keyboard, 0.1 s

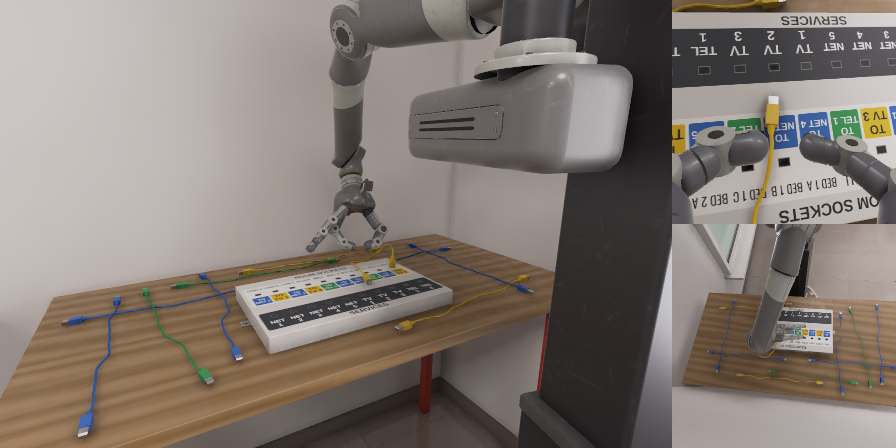R 59 287 928, 9 82 -57, -94 -12 -31, 22, tips 0 -24 158, 30 124 157, 0 22 160, -30 125 157. Base. Camera 404, 0 23 97, 100 1 0

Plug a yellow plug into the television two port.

> d2 f10 s5 e1
